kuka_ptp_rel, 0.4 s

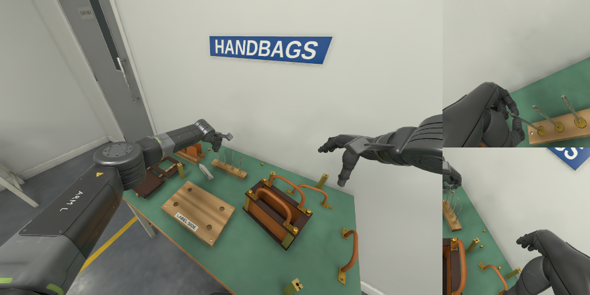R joints 119 80 -98 131 -111 72 -126, 423 -307 1103, 17 0 -99, 99 0 17, 96, tips 15 -12 123, 21 106 124, 4 106 125, -13 107 122, -28 104 102. L joints 87 10 -97 46 70 -42 33, 713 48 921, 10 -3 -99, -96 26 -10, 0, tips 18 -36 106, 19 -53 108, 6 -44 69, -10 -40 61, -21 -40 55. Torso joints 304. Base. Camera 96 2 1409, 79 4 -61, 4 -100 0

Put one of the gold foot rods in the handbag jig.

L: PTP_REL {A1 0.69, A2 0.27, A3 0.31, A4 0.60, A5 0.18, A6 -0.78, A7 -0.02}
L: GRIP(0.3)
L: SET_thumb({thumb_x -0.2, thumb_y -1.9, thumb_z -1.0})
L: SET_index({index_x 0.5, index_y 2.7, index_z -0.9})
L: SET_middle({middle_x 0.0, middle_y -0.1, middle_z -3.9})
L: SET_ring({ring_x 0.1, ring_y -1.0, ring_z -2.7})
L: SET_little({little_x -0.5, little_y -1.3, little_z -2.7})
